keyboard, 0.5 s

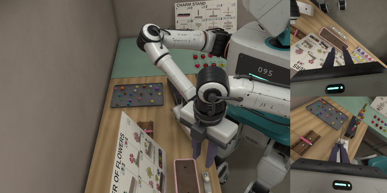R 89 750 754, -17 73 66, 90 -15 41, 11. L 109 566 373, 0 100 0, 70 0 -71, 30. Base. Camera 864, -6 66 75, 100 9 0

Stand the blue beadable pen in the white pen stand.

R> d34 r5 s3 i9 e9 j11 x10
